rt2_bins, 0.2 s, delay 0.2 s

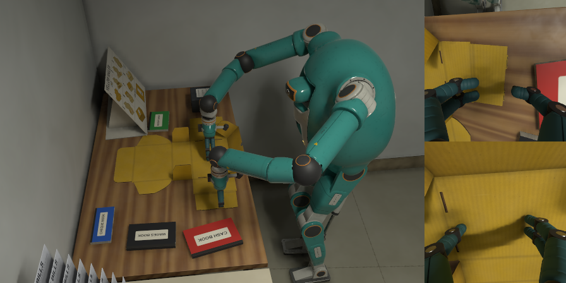R 494 -69 18, 0 1 -100, 1 100 1, 101, tips 0 -60 146, 12 58 146, -12 59 147. L 479 258 62, -1 -21 -98, 1 98 -21, 49, tips 0 33 130, 12 -32 130, -12 -32 131. Base. Camera 567 1420 1238, -5 -78 -62, -100 8 -3

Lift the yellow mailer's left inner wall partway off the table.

0 128 128 128 128 128 128 82 128 129 129 128 128 128 128 128 128 128 128 126 128 128 128 156 128 128 128 128 128 128 128 128 128 128 128 128
